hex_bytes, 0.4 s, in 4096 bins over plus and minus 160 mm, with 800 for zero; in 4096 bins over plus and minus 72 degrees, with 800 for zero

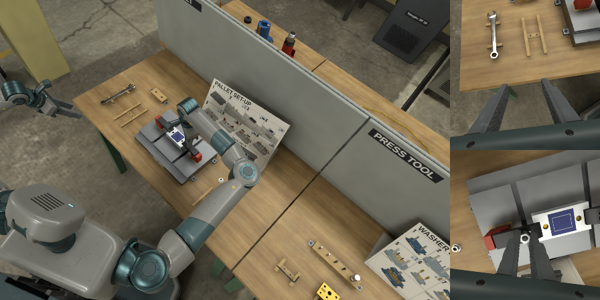R -56 1120 677, 0 100 0, -38 -1 93, 16. L -571 1058 774, 38 85 37, 71 0 -71, 60. Base. Camera 1239, 9 86 50, 99 -10 0

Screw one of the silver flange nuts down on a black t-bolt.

8088018037F97FFD4CFFF800800800800800800887800800800
